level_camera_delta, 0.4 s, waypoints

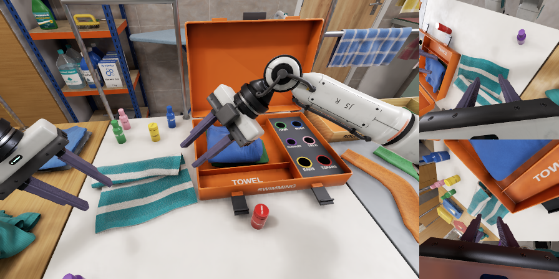R -42 336 323, -67 74 -6, 52 42 -74, 46. L -249 363 231, 42 90 10, -66 38 -65, 54. Base. Head -5 42. Camera 1267, 0 67 74, 100 0 0

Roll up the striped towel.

R497507487481520498503 L494516489479459481500 B500500500
